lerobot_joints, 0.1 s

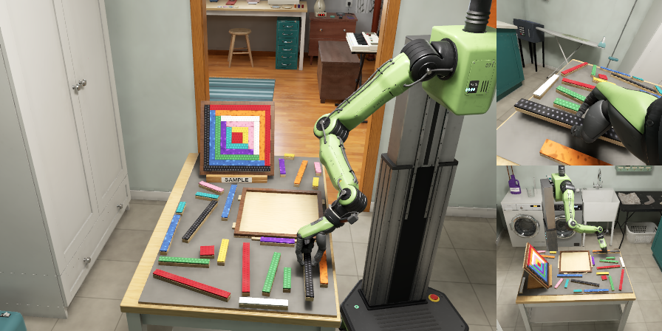R joints -17 46 92 -75 127, 346 -562 58, 32 -14 -94, -28 -96 5, 7, tips 15 31 124, 16 62 125, 7 44 67, -10 41 59. Torso joints 855. Base. Camera 1375 -896 946, -87 14 -47, 15 99 0
{"j1.pos": -16.7, "j2.pos": 46.3, "j3.pos": 92.0, "j4.pos": -75.0, "j5.pos": 126.7, "grip.pos": 7, "thumb_x.pos": 14.8, "thumb_y.pos": 30.8, "thumb_z.pos": 123.7, "index_x.pos": 16.4, "index_y.pos": 62.1, "index_z.pos": 125.2, "middle_x.pos": 6.5, "middle_y.pos": 43.8, "middle_z.pos": 67.3, "ring_x.pos": -10.2, "ring_y.pos": 40.7, "ring_z.pos": 58.5, "t1.pos": 855.0, "forward.pos": 0.0, "left.pos": 0.0, "turn_left.pos": 0.0}

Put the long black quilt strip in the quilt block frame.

{"j1.pos": -17.1, "j2.pos": 47.1, "j3.pos": 93.1, "j4.pos": -76.0, "j5.pos": 127.3, "grip.pos": 0, "thumb_x.pos": 16.3, "thumb_y.pos": 45.9, "thumb_z.pos": 119.1, "index_x.pos": 18.3, "index_y.pos": 47.0, "index_z.pos": 120.0, "middle_x.pos": 6.5, "middle_y.pos": 43.8, "middle_z.pos": 64.8, "ring_x.pos": -10.2, "ring_y.pos": 41.3, "ring_z.pos": 57.5, "t1.pos": 855.0, "forward.pos": 0.0, "left.pos": 0.0, "turn_left.pos": 0.0}
